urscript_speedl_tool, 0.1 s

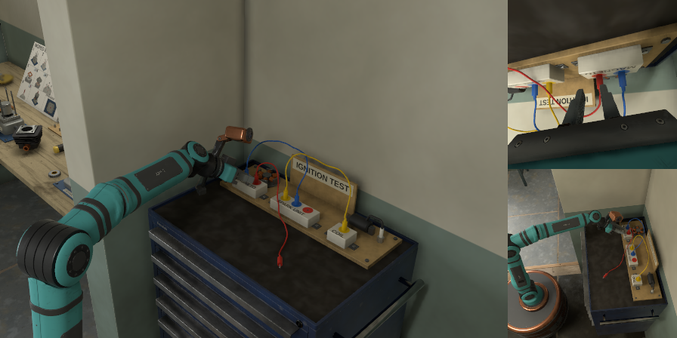R -11 902 1489, 72 53 45, -58 11 80, 26. Camera 991, 1 50 86, 100 -1 0

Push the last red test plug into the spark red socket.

speedl(in_tool([0.033, -0.104, -0.045, -0.26, 0.55, -0.49]), a=5)
rq_move(194)
